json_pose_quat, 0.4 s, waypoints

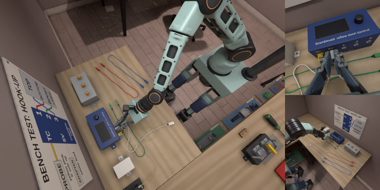R 690 -18 60, 69 -2 -72, -3 -100 1, 10. Camera 682 101 744, -26 -28 -93, -84 54 7
{"arm": {"position": [0.690, -0.018, 0.060], "rotation": [0.008, 0.927, -0.011, 0.374], "gripper": 0.010}}

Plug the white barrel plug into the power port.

{"arm": {"position": [0.689, -0.017, 0.061], "rotation": [0.007, 0.927, -0.010, 0.375], "gripper": 0.024}}
